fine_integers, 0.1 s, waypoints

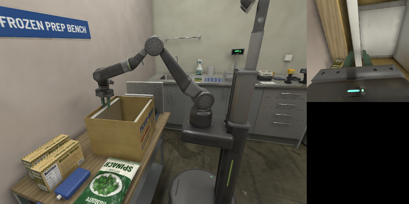R 683 155 273, 7 1 -100, -99 -8 -7, 28. Base. Camera 60 890 650, 32 -87 -38, -94 -33 -5
68285,15531,27320,-22745,20892,-717,2791,0,0,0

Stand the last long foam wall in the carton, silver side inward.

68475,15567,27456,-22704,20869,-818,2791,3,-25,4
